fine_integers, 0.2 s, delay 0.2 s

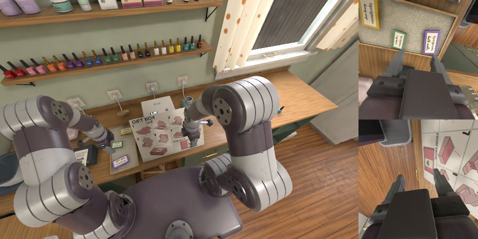R 290 -171 203, -1 0 -100, 100 8 -1, 70. L 411 254 145, -1 -1 -100, -100 -4 1, 65. Base. Camera 11 -22 821, 55 -18 -81, -31 -95 0
29047,-17127,20273,-21291,-23023,33,7000,41096,25385,14538,22579,-21669,65,6469,0,0,0

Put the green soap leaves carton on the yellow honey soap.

29100,-17113,20253,-21286,-23018,52,7000,47292,27110,8580,21319,-23135,99,6469,9,6,0
